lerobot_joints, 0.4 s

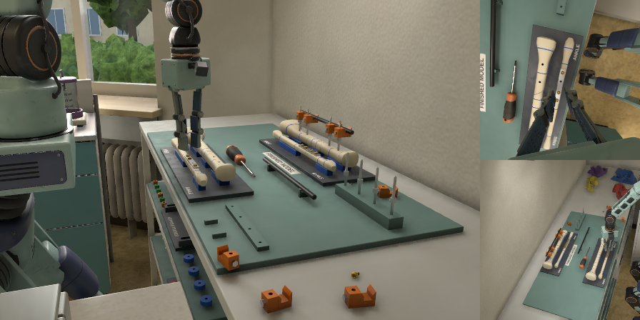R joints -53 16 -37 134 17 34 68, 346 110 108, 1 0 -100, -90 -43 0, 24. Torso joints 347. Base. Camera 130 -842 357, 32 90 -29, 94 -34 0
{"j1.pos": -53.5, "j2.pos": 16.4, "j3.pos": -37.2, "j4.pos": 134.0, "j5.pos": 17.4, "j6.pos": 33.7, "j7.pos": 67.6, "grip.pos": 18, "t1.pos": 347.5, "forward.pos": 0.0, "left.pos": 0.0, "turn_left.pos": 0.0}

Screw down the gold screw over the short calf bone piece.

{"j1.pos": -42.1, "j2.pos": 14.2, "j3.pos": -26.3, "j4.pos": 134.5, "j5.pos": 11.2, "j6.pos": 33.1, "j7.pos": 24.4, "grip.pos": 18, "t1.pos": 347.5, "forward.pos": -0.1, "left.pos": 0.1, "turn_left.pos": 0.0}
